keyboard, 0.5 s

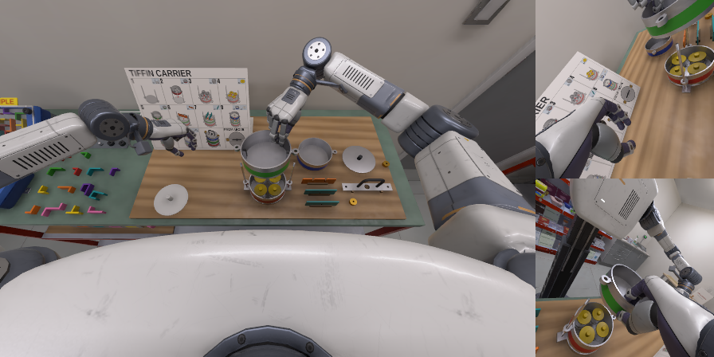R 39 417 337, -18 94 -29, -61 -34 -72, 0, tips 16 40 123, 24 51 125, 6 52 124, -10 43 55, -22 42 51. L -271 486 354, 1 100 0, -70 0 -71, 26, tips 15 -27 124, 24 -67 125, 6 -67 125, -10 -40 66, -21 -39 59. Base. Head 0 63. Camera 649, 0 89 45, 100 0 0

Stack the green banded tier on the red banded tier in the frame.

R> a1 f36 i4 q5 j1
